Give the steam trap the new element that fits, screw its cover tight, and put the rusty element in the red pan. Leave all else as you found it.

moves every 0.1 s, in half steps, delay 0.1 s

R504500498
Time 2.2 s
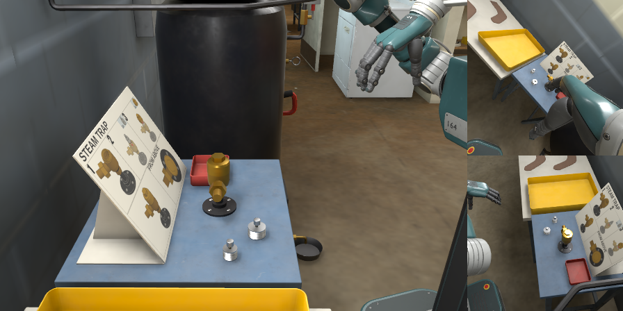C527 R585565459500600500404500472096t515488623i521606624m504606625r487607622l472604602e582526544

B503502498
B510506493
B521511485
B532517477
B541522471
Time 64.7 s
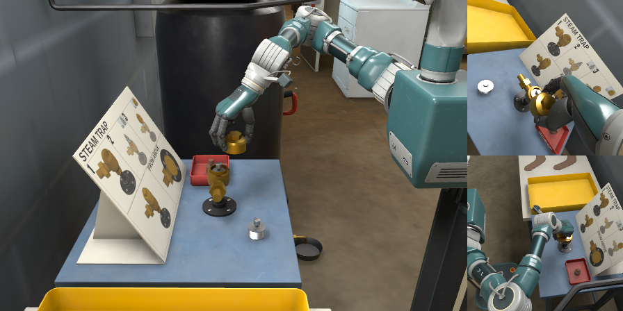C527 R500609481500600500410500456049t516515625i524578625m506579625r490543556l478541551e557555567

R470498476
R489498489
hold
R502498500500500502500
hold
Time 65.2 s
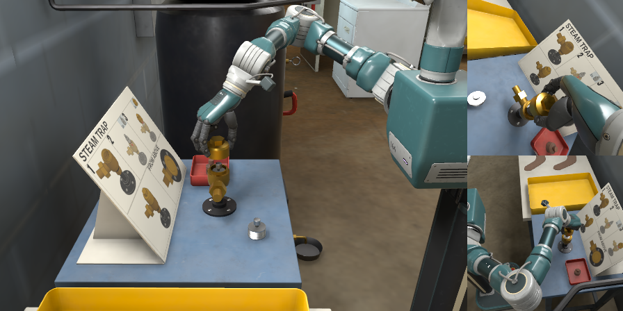C527 R492609475500600500412500453049t516515625i524578625m506579625r490543556l478541551e551554561

hold
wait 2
R502504498
R504512498
R504524498
R504532498
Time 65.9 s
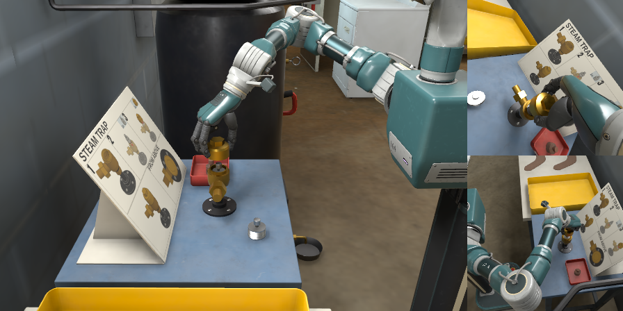C527 R492610475500600500412500453049t516515625i524578625m506579625r490543556l478541551e551554561

R504534498
R504528498
R502522498
R502518498
R502512498t501542486
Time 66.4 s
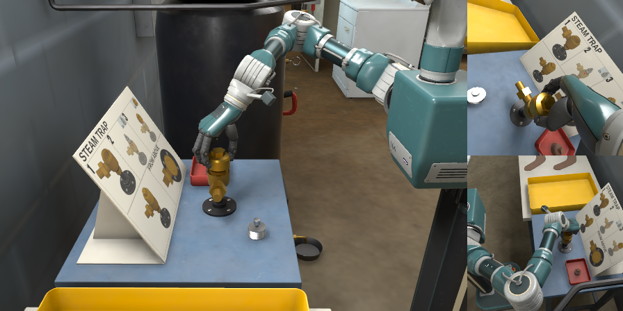C527 R492618475500600500412500453049t516515625i524578625m506579625r490543556l478541551e550558561

R504506498
hold
hold
R502502498500510500500
R502502498500524500500
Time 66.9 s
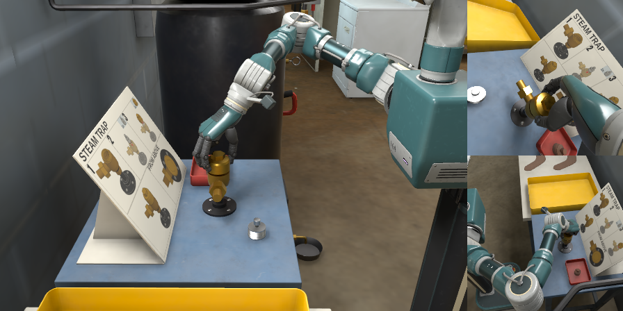C527 R492620475500600500412500453049t514515625i524578625m506579625r490543556l478541551e549558561

R502502498500544500500e486484479
R502502500500562500500t505542486
R502502500502576502500
R502502500502584502500
R502502498502594500500e455476422
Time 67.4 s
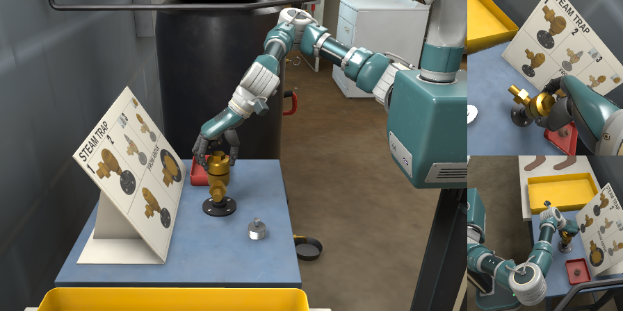C527 R492620475500600500400500491049t514515624i524578625m507579625r490543556l478541551e545555554

R502502498502604500500
R502502498502614500500
R502500500502620500500e455496401
R502500500502622500500e467484398
R504500500502622500500e479470395
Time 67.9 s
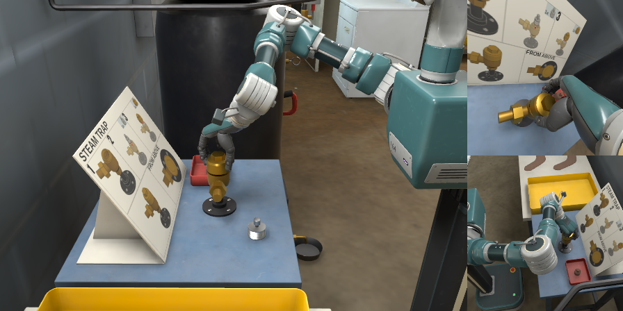C527 R492620475500600499431501572049t514515624i524578625m507579625r490543556l478541551e534551533

R504500500502622500500t505542486e484482409
R502500498502622500500
R502500498502622500500
R502500498502620500500
R504498498500620502500
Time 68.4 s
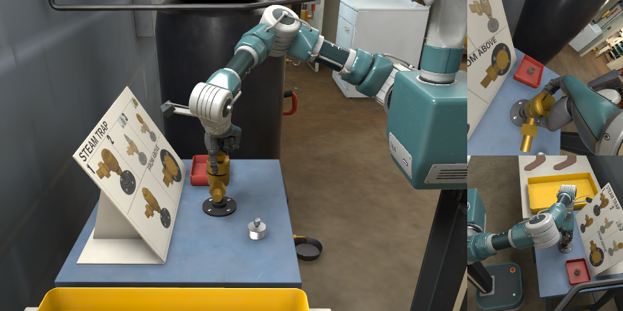C527 R492620476500600500529500596049t515515624i524578625m506579625r490543556l478541551e530550514

R504498498500620502500e488528503
R502498498500622500500
R502496498500622500500
R502494498500622500500
R502494498500620500500
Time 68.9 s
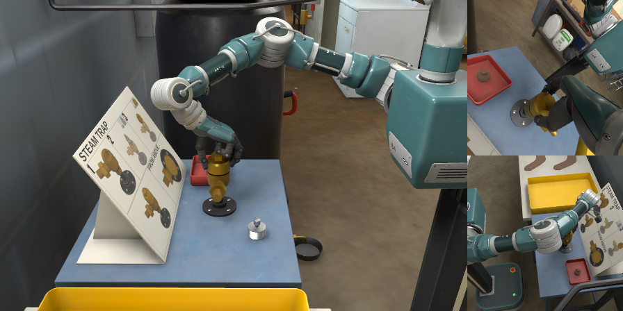C527 R492620476500600500597500523049t515515624i524579625m506579625r490543556l478541551e527556517

R502492498500620500500
R502490498500622502500
R502490498498618502500
R502488498498610502500
R502488498498584502500e545472560
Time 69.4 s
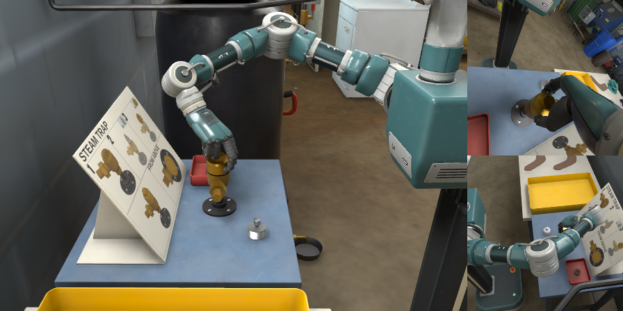C527 R492620476500600501570500428049t516515624i524579625m506579625r490543556l478541551e534555538

R502488498498558502500
R502488498498530502500
hold
hold
R500494498t503532491i498482496m500482495
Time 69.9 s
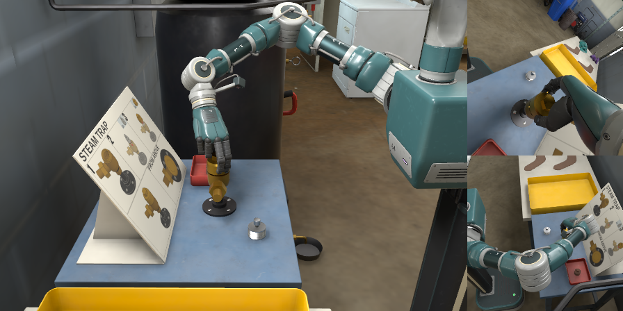C527 R492620476501600500531500405049t515515624i524578626m506579626r490543556l478541551e541551547

R502498498t501511499i499494500m500494499
Rt500499500i500501500m500501500
R502498498i500501500m500501500
Rt500499500i500502500m500502500
R502500498500496500500t500499500i500502500m500502500
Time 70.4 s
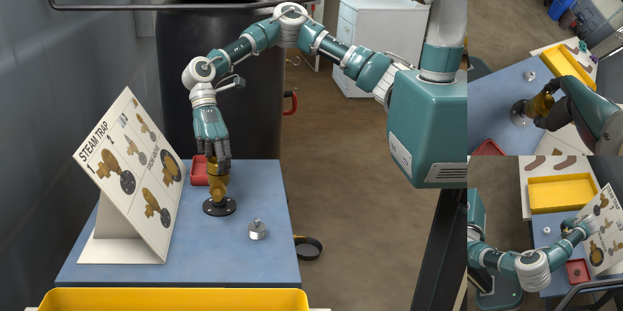C527 R492620475500600499531499405053t516513625i524581626m507581626r490543556l478541551e541551548

R502500498500482500500t500494500i499505500m500505500r500499501l500499501
R502500498502464500500t499490499i499510499m500510499r500499502l501497503
R502500498502434500500t499491500r500498506l501498505
R502500498500406500500t499496500i500504500m500504500r500499504
R504502496500386500500m500499500r500497504
